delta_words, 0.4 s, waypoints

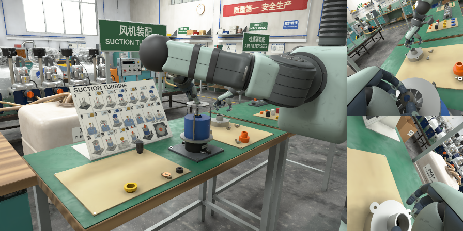R 270 331 1342, 0 100 0, -95 -1 30, 27, tips 13 12 91, 13 66 92, 5 36 62, -8 33 55. L 103 216 1005, 44 90 1, -4 3 -100, 9, tips 14 -24 91, 15 -53 92, 6 -38 53, -8 -36 47. Base. Camera 416, 0 26 97, 100 -1 0

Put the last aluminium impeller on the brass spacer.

R left 1 tipaway 0 close 1t500500500i500500500m500500499r500501499 L down 10 tipaway 0 close 9t500487494i502513493m500500500r500502501 B500499500
